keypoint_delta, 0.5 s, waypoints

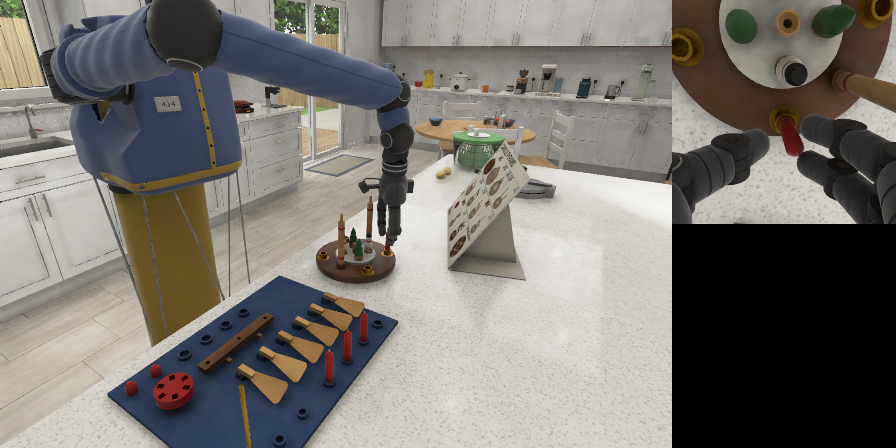R 143 441 908, 1 99 13, -4 -13 99, 21, tips 0 -22 176, 15 21 178, -15 21 178. Base. Camera 530, 0 42 91, 100 0 0

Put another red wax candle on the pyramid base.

R493468472500499499500500499t500500500i500500500m500500500 B500500500
